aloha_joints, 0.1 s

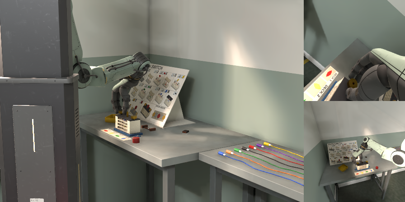R joints 41 9 91 37 -94 -79, 493 -193 94, 1 -1 -100, 74 67 0, 24, tips 20 35 149, 31 77 150, 8 78 149, -13 48 79. Torso joints 783. Base. Camera -1643 -488 545, 98 7 -19, 7 -100 0
[0.713, 0.154, 1.593, 0.641, -1.634, -1.374, 0.21, 0.020, 0.035, 0.149, 0.031, 0.077, 0.150, 0.008, 0.078, 0.149, -0.013, 0.048, 0.079, 0.783, 0.000, 0.000, 0.000]

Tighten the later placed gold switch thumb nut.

[0.687, 0.281, 1.420, 0.645, -1.824, -1.691, 0.18, 0.020, 0.033, 0.149, 0.031, 0.072, 0.150, 0.008, 0.074, 0.150, -0.013, 0.049, 0.079, 0.783, 0.000, 0.000, 0.000]
